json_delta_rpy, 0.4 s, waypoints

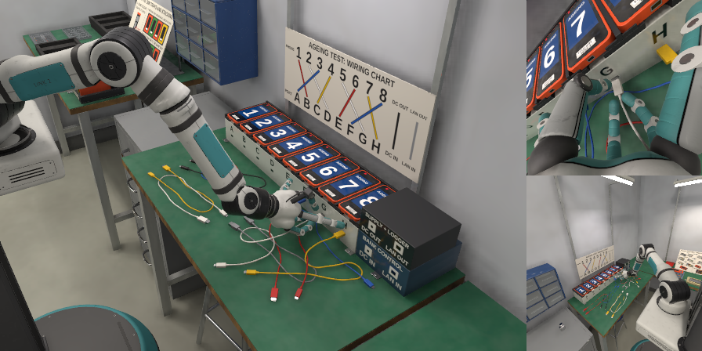R 707 -358 49, 84 2 -54, -54 -1 -84, 25, tips 0 -20 146, 113 -37 129, 12 17 146, -12 17 146, -112 -36 130. Base. Camera 89 -1151 861, 42 71 -57, 86 -52 -1

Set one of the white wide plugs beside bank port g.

{"arm": {"position": {"x": 0.2, "y": 0.1, "z": -5.6}, "rotation": {"roll": 0.0, "pitch": -0.4, "yaw": 0.0}, "grip": 0.14, "thumb": {"thumb_x": 0.0, "thumb_y": 2.6, "thumb_z": 0.6}, "index": {"index_x": -0.6, "index_y": -0.1, "index_z": -0.1}, "middle": {"middle_x": -1.3, "middle_y": -1.5, "middle_z": 1.0}, "ring": {"ring_x": 1.3, "ring_y": -1.6, "ring_z": 0.6}, "little": {"little_x": -0.6, "little_y": 0.0, "little_z": -0.1}}, "base": {"forward": 0.2, "left": 0.1, "turn_left": 0.0}}
